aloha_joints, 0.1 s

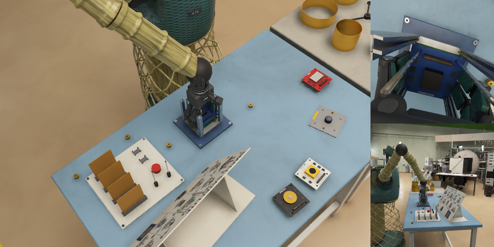R joints 142 29 23 129 -64 -41 50, 569 -192 943, 0 0 -100, 17 -98 0, 83. Torso joints 635. Base. Camera 1290 -559 2056, -53 22 -82, 49 87 -8
[2.480, 0.508, 0.407, 2.246, -1.124, -0.716, 0.879, 0.74, 0.635, 0.000, 0.000, 0.000]

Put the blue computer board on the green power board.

[2.465, 0.500, 0.397, 2.245, -1.138, -0.697, 0.887, 0.65, 0.634, 0.000, 0.000, 0.000]
